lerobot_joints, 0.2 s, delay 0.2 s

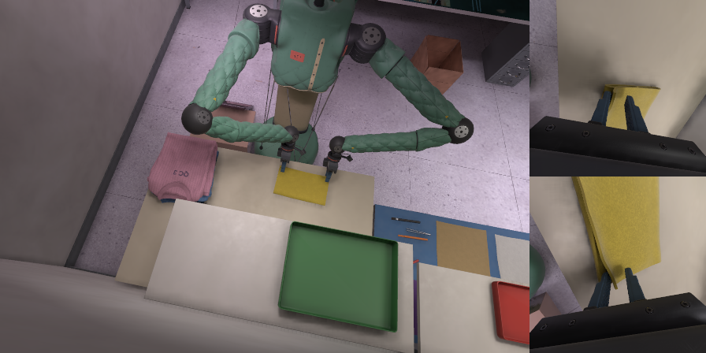R joints 92 16 -134 129 -146 75 42, 525 -1 38, 50 0 -87, 87 1 50, 26. L joints 71 60 -115 136 20 -71 6, 531 241 38, 50 0 -87, 87 1 50, 26. Torso joints 731. Camera 1160 -26 1434, -38 -4 -93, -20 98 4
{"right_j1.pos": 91.7, "right_j2.pos": 16.3, "right_j3.pos": -133.8, "right_j4.pos": 129.3, "right_j5.pos": -146.4, "right_j6.pos": 75.2, "right_j7.pos": 42.2, "right_grip.pos": 24, "left_j1.pos": 71.5, "left_j2.pos": 60.3, "left_j3.pos": -114.8, "left_j4.pos": 136.2, "left_j5.pos": 19.9, "left_j6.pos": -70.9, "left_j7.pos": 6.2, "left_grip.pos": 24, "t1.pos": 731.3}

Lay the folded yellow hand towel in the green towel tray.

{"right_j1.pos": 91.2, "right_j2.pos": 19.6, "right_j3.pos": -129.2, "right_j4.pos": 130.6, "right_j5.pos": -136.2, "right_j6.pos": 71.9, "right_j7.pos": 35.0, "right_grip.pos": 24, "left_j1.pos": 74.6, "left_j2.pos": 61.2, "left_j3.pos": -114.3, "left_j4.pos": 137.6, "left_j5.pos": 33.6, "left_j6.pos": -70.7, "left_j7.pos": 1.7, "left_grip.pos": 24, "t1.pos": 731.8}
